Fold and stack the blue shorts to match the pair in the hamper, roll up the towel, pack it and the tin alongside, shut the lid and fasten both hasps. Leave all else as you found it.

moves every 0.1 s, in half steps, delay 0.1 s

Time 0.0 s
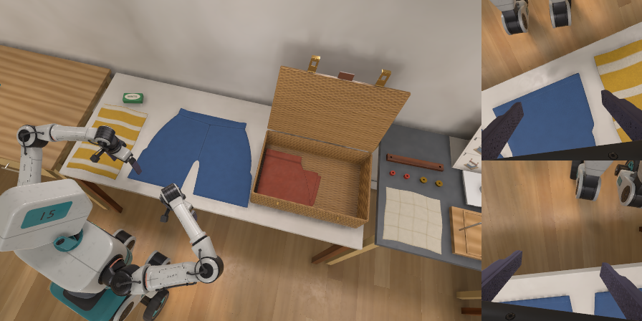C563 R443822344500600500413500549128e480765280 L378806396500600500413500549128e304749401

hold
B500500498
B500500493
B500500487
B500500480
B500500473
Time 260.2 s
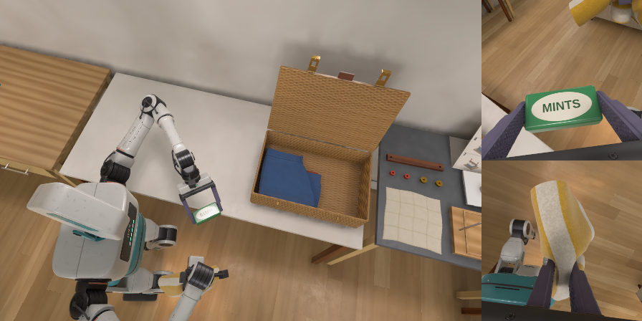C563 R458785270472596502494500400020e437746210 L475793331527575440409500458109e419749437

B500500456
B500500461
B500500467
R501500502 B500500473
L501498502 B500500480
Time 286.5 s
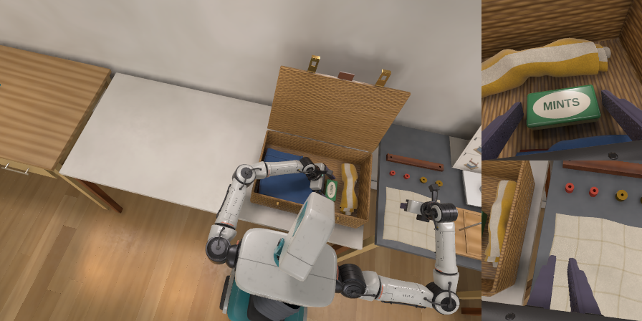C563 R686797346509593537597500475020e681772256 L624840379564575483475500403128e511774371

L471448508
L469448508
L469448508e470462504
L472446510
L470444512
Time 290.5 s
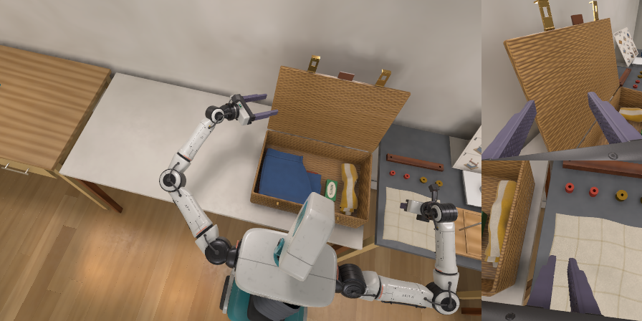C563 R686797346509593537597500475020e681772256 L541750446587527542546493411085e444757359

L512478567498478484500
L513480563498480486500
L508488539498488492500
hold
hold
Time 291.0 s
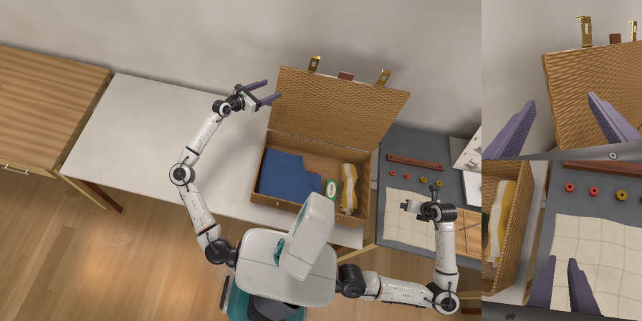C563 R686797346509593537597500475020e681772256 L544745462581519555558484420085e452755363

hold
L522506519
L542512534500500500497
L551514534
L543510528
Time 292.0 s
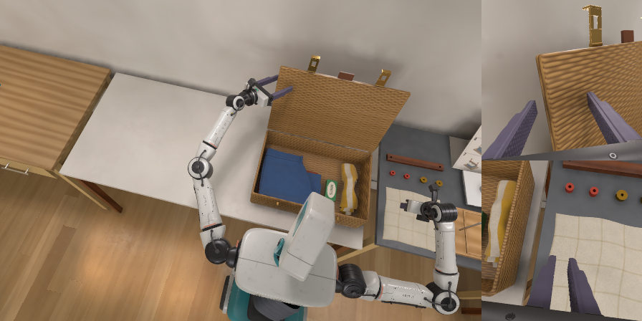C563 R686797346509593537597500475020e681772256 L557748472581519555558484420082e469756370

L500498492505504497495
L493496483510504497500
L492492477510506497495
L491492473509506495500e467508492
L493494473507506496496
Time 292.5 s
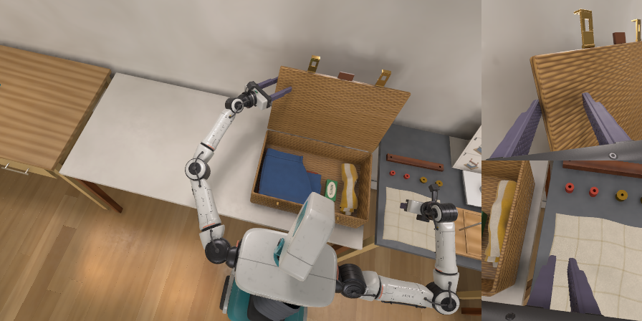C563 R686797346509593537597500475020e681772256 L557747469583514554556488418067e465759370

L493494473510508497500
L495496474510510497500
L497496474510510497500
R500500500 L497496474510510497495
L495496472512508497500
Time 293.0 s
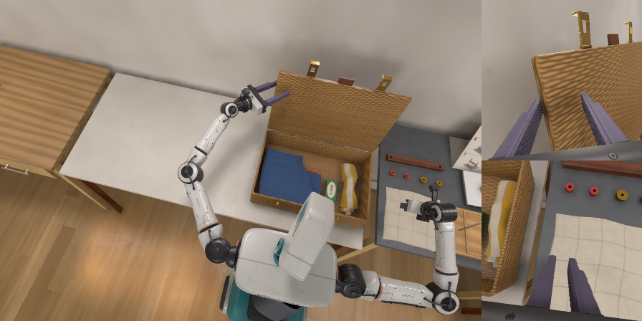C563 R686797346509593537597500475020e681772256 L554745462587506549549494413063e458763368

L495498472512508497500
L495498472510510497500
L493498473510510497495
L492498471510508497500
L492498469512508497500
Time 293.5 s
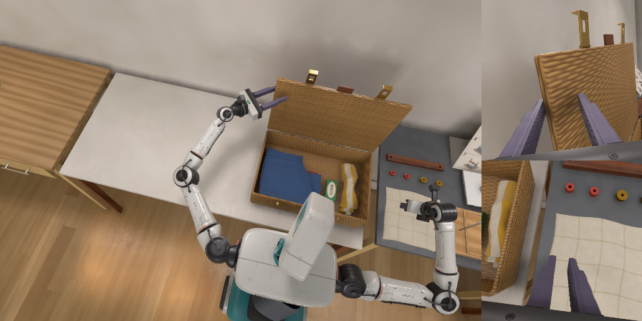C563 R686797346509593537597500475020e681772256 L553744454591499542542502409054e453769366

L491500467514512496500
L489502468516514498500
L488504464518516499500
L490506461518516499500
L489508459518516499500
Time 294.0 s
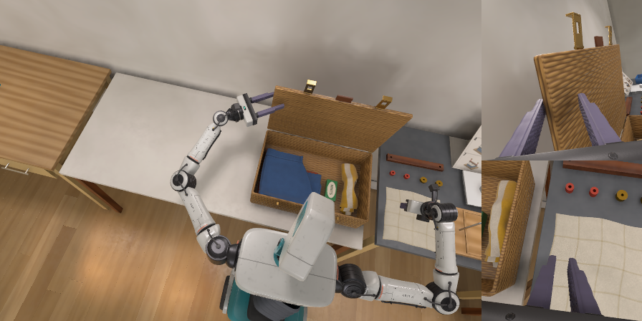C563 R686797346509593537597500475020e681772256 L550745445595492531531514406054e449777364

L489510458518516499500
L488512454518516499500
L487512452518516497500
L487512452518516497500
L488512456516514500500
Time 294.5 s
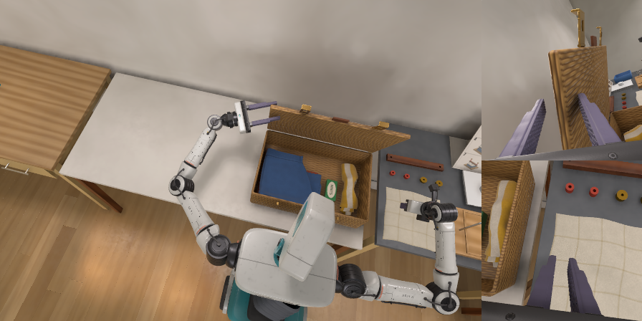C563 R686797346509593537597500475020e681772256 L547747433598487514518531407054e447784362

L491508473510508499500
hold
hold
L501498502
L499500498500500500500
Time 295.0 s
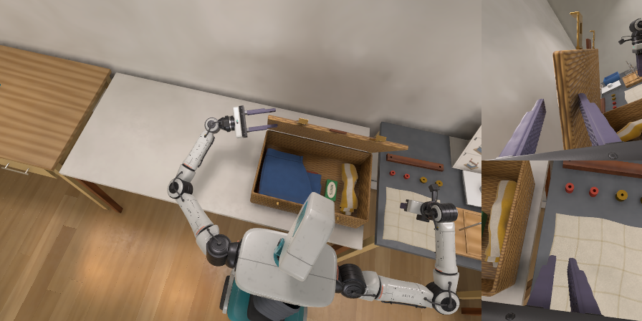C563 R686797346509593537597500475020e681772256 L545749426599486507512538408054e445786360

L495508483509506502500
L491518465518512504500e490500492
L489524458520512505500e487504491
L489524458520512505500e489510490
L487526460519514503500e492510492
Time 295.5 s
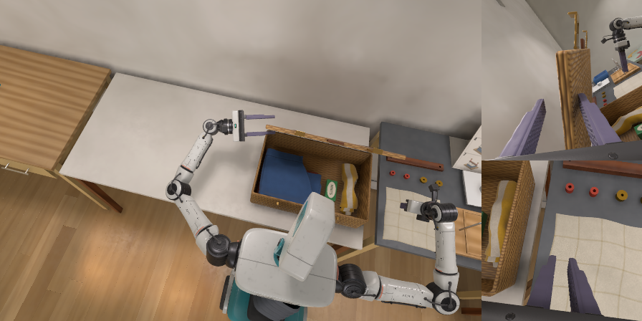C563 R686797346509593537597500475020e681772256 L543753418599489497503550413054e443787359

L487526460519514503500
L490528461522514504500
L490528463522514504500
L489528468520514505500
L490530470520514505500
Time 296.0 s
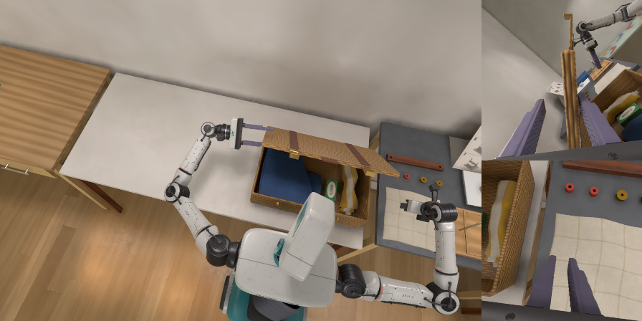C563 R686797346509593537597500475020e681772256 L541761408598495482490566425054e441790357

L490532470520512505500
L490534470520510507500
L490534470521510509500
L492536469521510509500
L492538471521510509500
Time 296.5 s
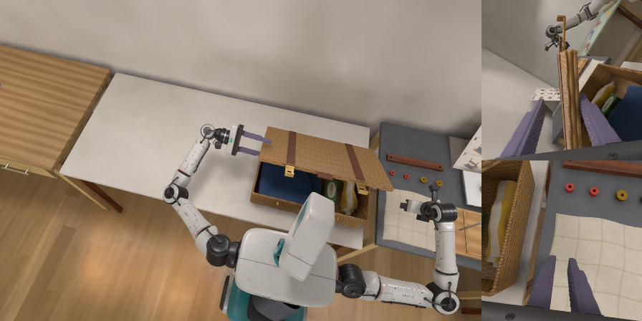C563 R686797346509593537597500475020e681772256 L538770399596506472478578441054e440791356

L491538473521510509500
L491538475522510511500
L494538477522510511500
L494538479521512509500
L493536481521510509500
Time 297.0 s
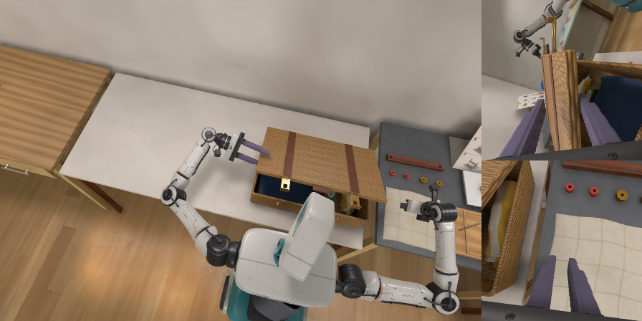C563 R686797346509593537597500475020e681772256 L537780392592520467467585458054e438791354

L494534485520508511500
L494532487516506512500
L496532486516506512500
L494532487516506512500e490488494
L495530489516506512500
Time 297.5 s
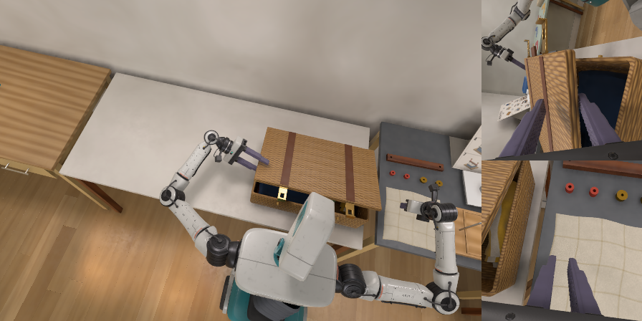C563 R686797346509593537597500475020e681772256 L535791388586537465455586478054e437791353

L495530489516506512500
L495530491516506512500
L494528493518504512500
L495528495518504512500
L497526497515504510500
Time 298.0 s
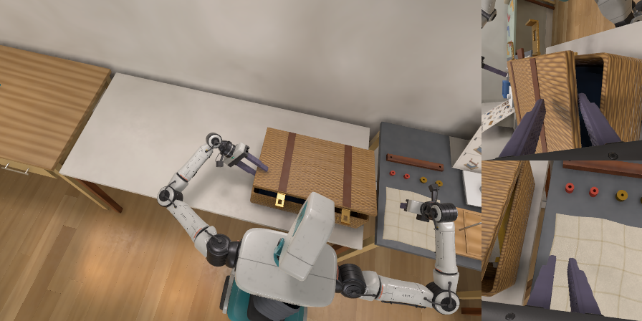C563 R686797346509593537597500475020e681772256 L534799385579552468444583495054e435789352

L499516498508504506500
hold
L500498500
hold
L500498500502500499500
L499506498509500502500
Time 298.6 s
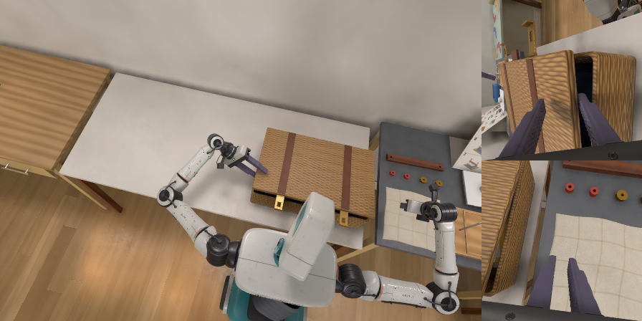C563 R686797346509593537597500475020e681772256 L533803385577556469441581500054e435788352

L499514496515500502500
L501514496519500501500
L499510496519500501500
L498506499
L496502501504500499500
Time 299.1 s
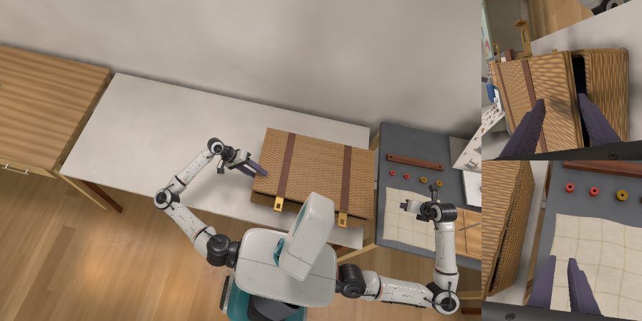C563 R686797346509593537597500475020e681772256 L533806384576561478439579511054e432788349

L492500502
L492500502
L492502502
L494502502
hold
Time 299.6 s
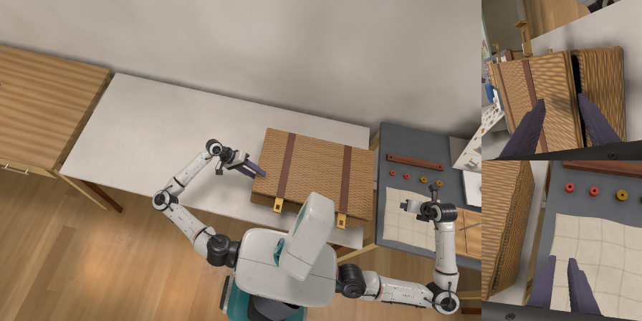C563 R686797346509593537597500475020e681772256 L532807385576562479440579513054e431788347

L496500501
L496502501
L496502501
L498502501
L498502501
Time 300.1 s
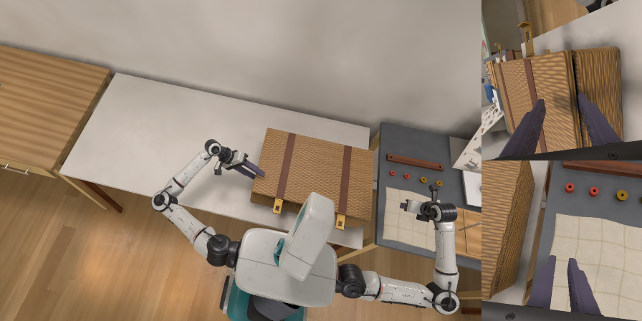C563 R686797346509593537597500475020e681772256 L530808385576562479440579513054e430788347

L498504499
L496506501
L496504501
L494502502
L488502503
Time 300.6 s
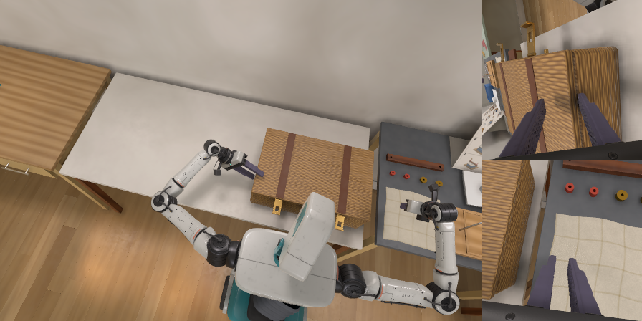C563 R686797346509593537597500475020e681772256 L530808385576561479440579513054e430788346

L485502504
L488500503
hold
hold
hold
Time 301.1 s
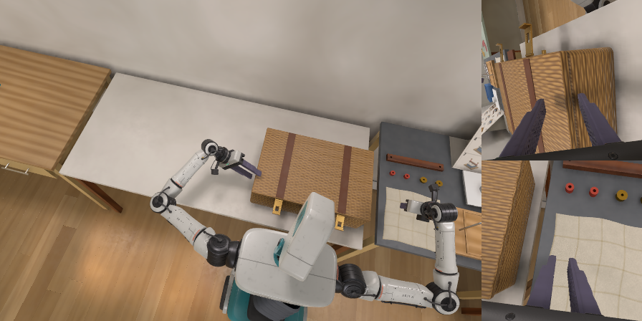C563 R686797346509593537597500475020e681772256 L527808386576561479440579513054e429788345

R467500515504500499500 L490496501
R431500529508500498500 L482490503
R418500534510500497500 L477488506
R420500534510500497500 L477488508
R421500531510500497500 L479488508
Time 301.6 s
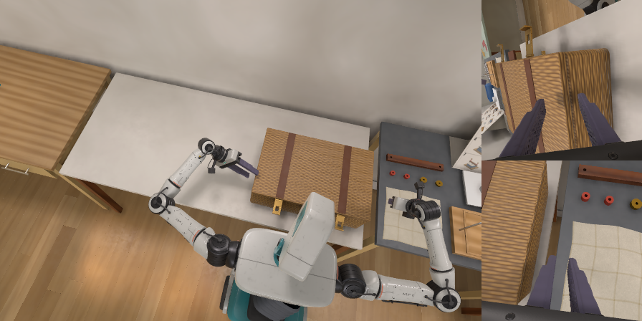C563 R674797351511591541597500475020e682770257 L524807386576561479440579513054e428787344

R421500531510500499500 L479488508
R423500531510500499500e498464525 L477488508
R423502531508500500500 L475486509
R425502528508498498500 L475488509
R425506528506498498500 L478490510
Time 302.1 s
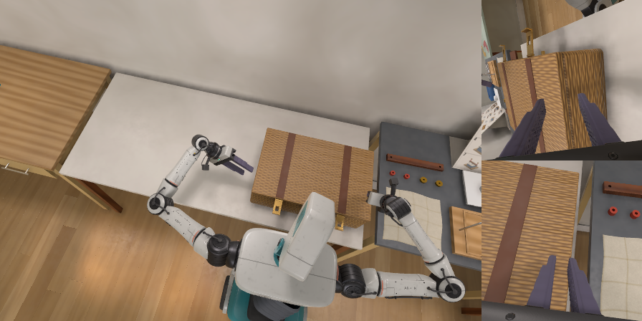C563 R651797360513586549597500474020e682761265 L517803389576561479440579513054e427786343

R425506530506500500500 L478490510
R423506529508500500500 L476488513
R425506528508498500500e480452555 L476488513
R430508525506498498500 L478490512
R459506515 L487494506
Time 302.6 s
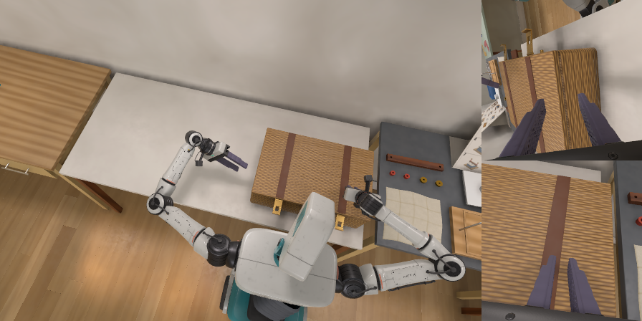C563 R630799368514582555597500475020e678748280 L510800392576561479440579513054e426785343

R485502504
hold
hold
hold
hold
B496500500
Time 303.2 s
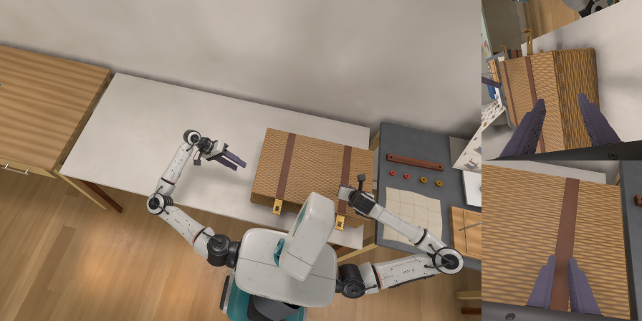C563 R626800369514582555597500475020e676745285 L509799392576561479440579513054e427784343

B485500500
B470500500
B457500500
L499498498500500500500 B448500500
B444500500
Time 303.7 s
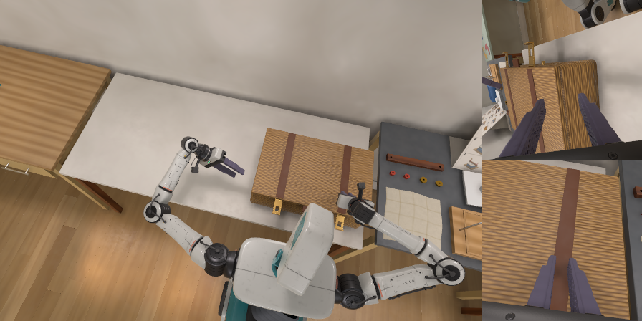C563 R624800357514582555597500475020e673745273 L507800381576561478440579513054e424784332

B446500500
B453500500
B464500500
B478500500
hold
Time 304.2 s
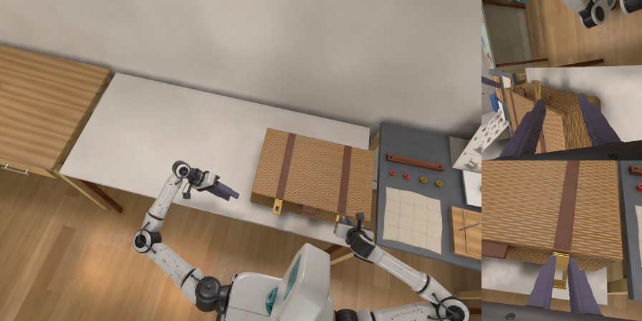C563 R618799330514582556597500475020e667745247 L501799354576561479440579513054e418784306

hold
R503520510 B500500500
R501536512
R501538510
R501536510
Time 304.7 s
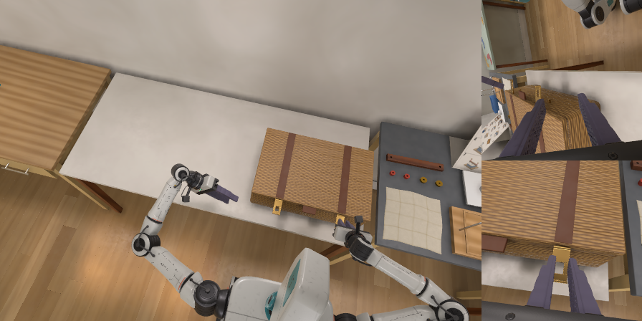C563 R618803330515582555597500475020e667746246 L500800352576561478440579512054e418784304

R502534508
R501528504
R501524502
R500524500
R500524500
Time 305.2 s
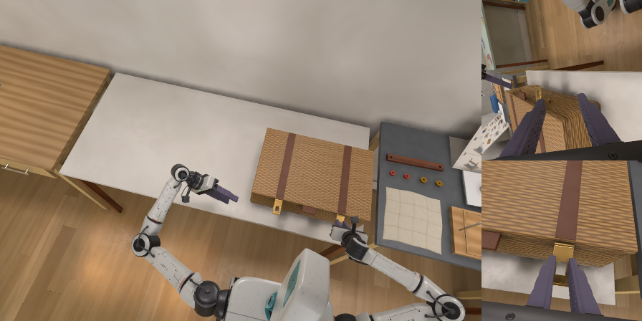C563 R618812332514582555597500475020e667749249 L500800352576561478440579512054e418784304

R501522502
R501520502e501500502
R501518504
R502516506
R502516508
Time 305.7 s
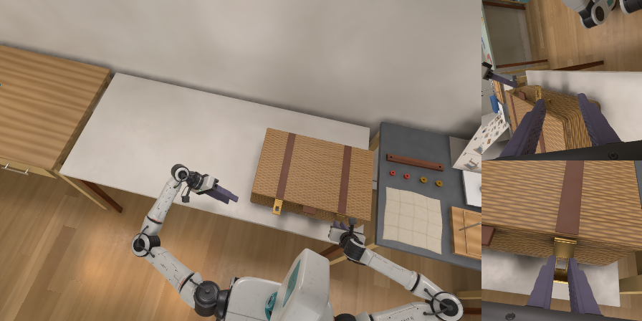C563 R618818332514582555597500475020e667750250 L500800352576561478440579512054e418784304

R502516508
R502514508
R503512510
R503510510
R502508508
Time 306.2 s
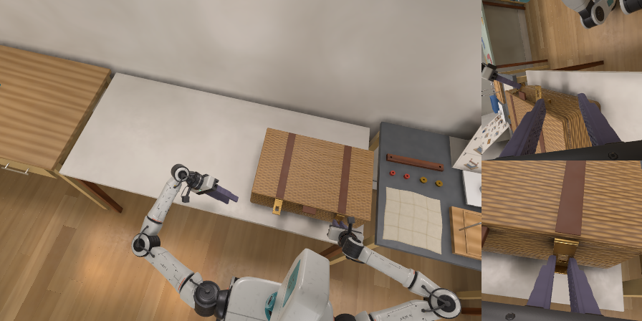C563 R619822334514582555597500475020e667751252 L500800352576561478440579512054e418784304

R502506508
R502504508
R502504508
R502504506
R502502506
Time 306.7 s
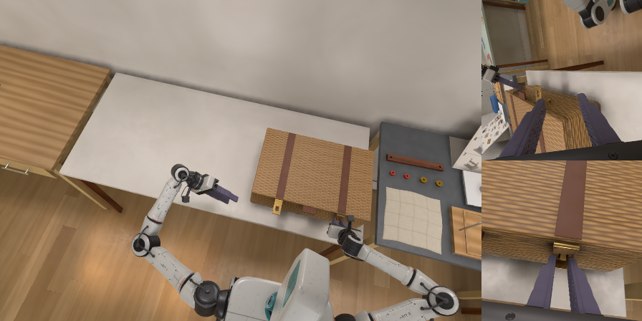C563 R619823337514582555597500475020e667752254 L500800352576561478440579512054e418784304

hold
hold
R502498506
R502498508
R503498510
hold
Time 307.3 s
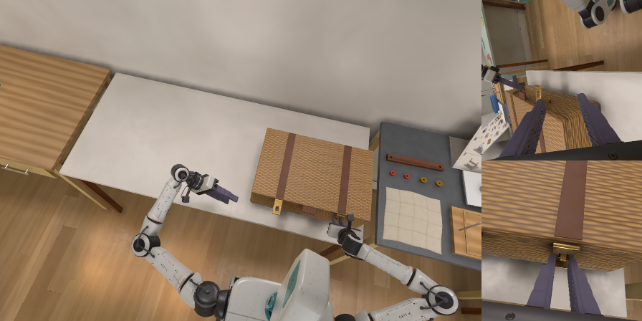C563 R619824337514583554597500475020e667752254 L500800352576561478440579513054e418784304

hold
hold
R500490500
R497484488
R493480481
R490476480
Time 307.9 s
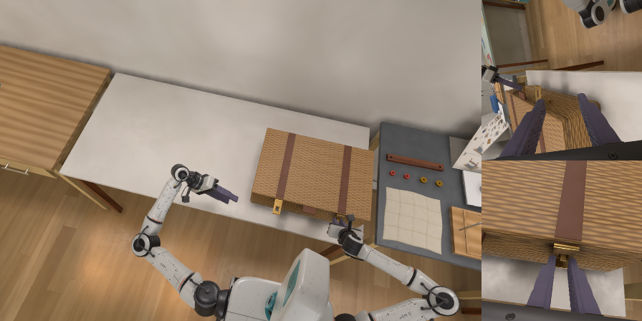C563 R619822336514582555597500475020e667752253 L500800352576561478440579512054e418784304

R481470482e495480497
R470464487e489470507
R455458493e478460525
R444454499
R435458505
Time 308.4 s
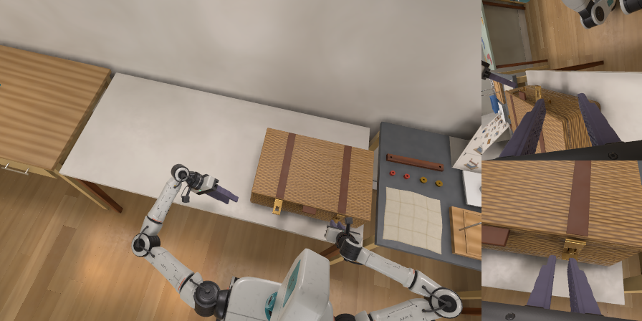C563 R612813332514582556597500475020e664746254 L500800352576561478440579512054e418784304

R434466507
R431476514
R430484519e444462554
R425488522e436464554
R419488524e432472556
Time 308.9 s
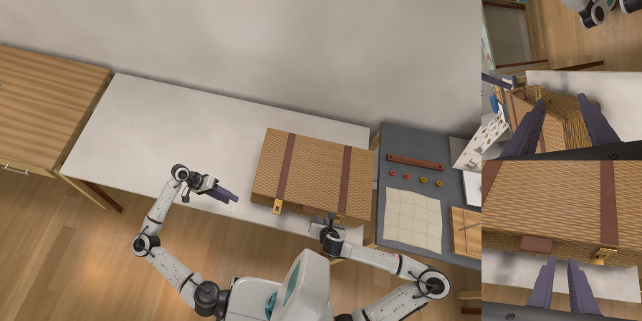C563 R593805334515582555597499475020e651734268 L500800352576562478440579512054e418784304

R417492522e430478554
R419494522e429482550
R423494523e433488543
R429496521e438494537
R435500520e442498532
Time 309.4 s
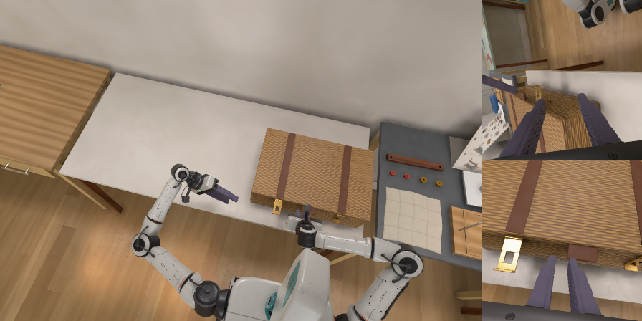C563 R573803340515582555597499475020e631728282 L500800352576561478440579513054e418784304

R443502519e447500527
R447504518e452502523
R449506518e454504521
R453510519
R461512517
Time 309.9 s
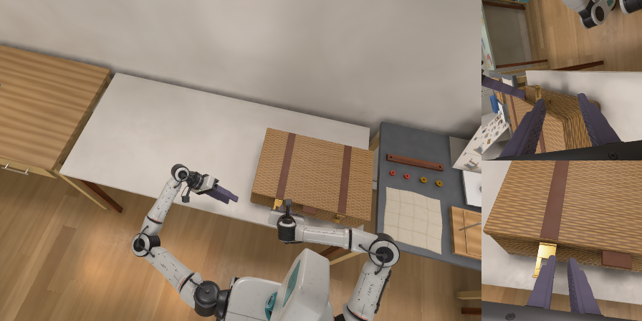C563 R555803345515582555597499475020e615728290 L500800352576561478440579513054e418784304

R476508511
hold
hold
hold
R501512502
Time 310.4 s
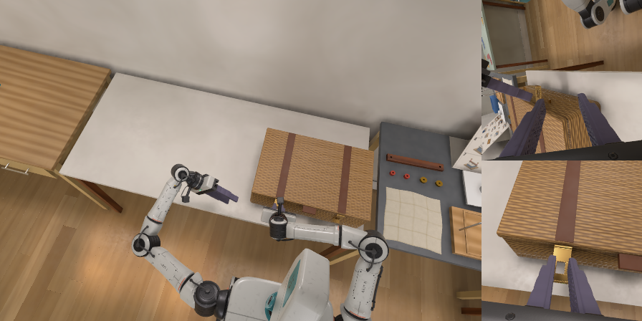C563 R550805348515582555597500475020e610729292 L500800352576561478440579513054e418784304

R501524504
R502530506
R502528506
R501526504
R501524502
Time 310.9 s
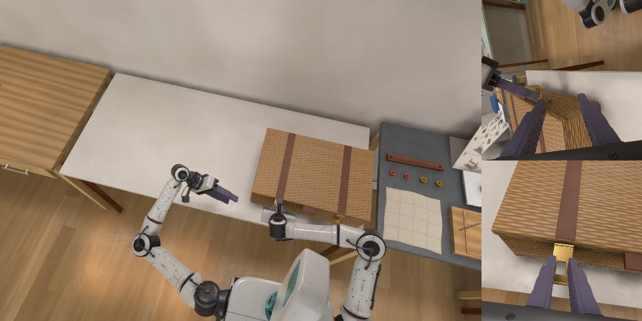C563 R550811349514582555597500475020e610732294 L500800352576561478440579512054e418784304

R501524502
R501522502
R501520504
R501518504
R502518506
